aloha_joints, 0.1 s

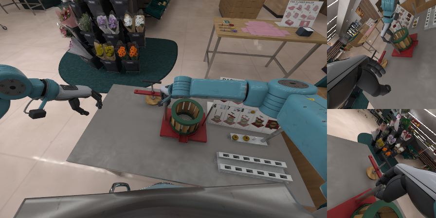R joints 75 25 -92 96 36 -62 66, 521 -38 215, 3 1 -100, 95 31 3, 11, tips 15 33 124, 23 57 126, 6 60 125. L joints 29 61 -20 122 75 -73 -5, 417 267 313, 0 0 -100, -70 71 0, 34, tips 15 -22 124, 24 -72 125, 6 -72 125. Torso joints 407. Base. Head -3 53. Camera 112 -4 695, 60 -3 -80, -5 -100 0
[0.506, 1.066, -0.345, 2.123, 1.306, -1.280, -0.095, 0.36, 0.015, -0.022, 0.124, 0.024, -0.072, 0.125, 0.006, -0.072, 0.125, 1.304, 0.430, -1.608, 1.672, 0.637, -1.084, 1.151, 0.11, 0.015, 0.033, 0.124, 0.023, 0.057, 0.126, 0.006, 0.060, 0.125, 0.407, 0.000, 0.000, 0.000, -0.051, 0.923]

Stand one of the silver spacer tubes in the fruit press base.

[0.506, 1.066, -0.345, 2.122, 1.307, -1.280, -0.096, 0.36, 0.015, -0.022, 0.124, 0.024, -0.072, 0.125, 0.006, -0.071, 0.125, 1.285, 0.426, -1.614, 1.655, 0.614, -1.066, 1.157, 0.00, 0.017, 0.046, 0.120, 0.022, 0.050, 0.123, 0.006, 0.054, 0.123, 0.407, 0.000, 0.000, 0.000, -0.051, 0.923]
